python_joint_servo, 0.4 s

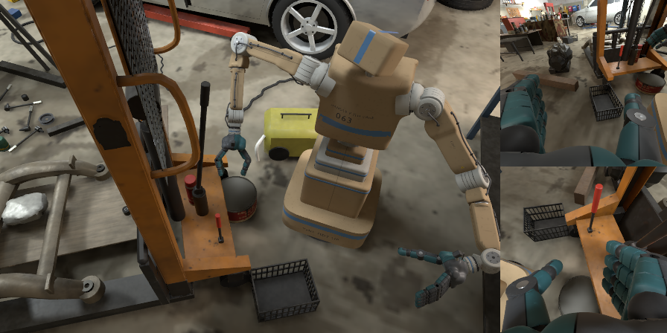R joints -47 76 115 45 -1 101, 312 -494 510, 64 18 -75, 31 -95 4, 82, tips 0 -56 180, 43 52 184, 14 52 184, -14 52 184, -43 52 184. L joints 22 48 65 121 -76 -6, 601 355 620, 40 -86 -31, -91 -40 -7, 156, tips 0 97 180, 43 -93 183, 14 -93 183, -14 -93 183, -43 -93 183. Torso joints 241. Camera 1297 -18 1911, -58 -23 -78, -36 93 0
right.servo_j([-0.828, 1.325, 2.001, 0.777, -0.024, 1.764])
right.gripper.move(0.082)
right.move_thumb(0.000, -0.056, 0.180)
right.move_index(0.043, 0.052, 0.184)
right.move_middle(0.014, 0.052, 0.184)
right.move_ring(-0.014, 0.052, 0.184)
right.move_little(-0.043, 0.052, 0.184)
left.servo_j([0.392, 0.841, 1.132, 2.103, -1.325, -0.104])
left.gripper.move(0.156)
left.move_thumb(0.000, 0.097, 0.180)
left.move_index(0.043, -0.093, 0.183)
left.move_middle(0.014, -0.093, 0.183)
left.move_ring(-0.014, -0.093, 0.183)
left.move_little(-0.043, -0.093, 0.183)
torso.move(0.241)

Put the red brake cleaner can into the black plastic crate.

right.servo_j([-0.787, 1.342, 1.876, 1.680, -0.059, 0.905])
right.move_thumb(0.000, -0.055, 0.180)
right.move_index(0.043, 0.053, 0.184)
right.move_middle(0.014, 0.053, 0.184)
right.move_ring(-0.014, 0.053, 0.184)
right.move_little(-0.043, 0.053, 0.184)
left.servo_j([0.394, 0.836, 1.124, 2.101, -1.328, -0.110])
torso.move(0.243)
